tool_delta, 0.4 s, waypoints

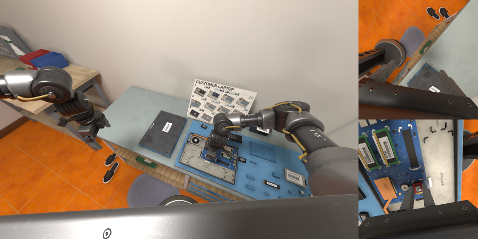R 182 705 286, -1 100 0, -38 0 -93, 21. L -362 492 297, 0 100 0, -5 0 100, 110. Base. Camera 1581, 0 78 62, 100 0 0

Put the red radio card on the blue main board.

R501500505500500500490 L499500499500500500500 B500500500
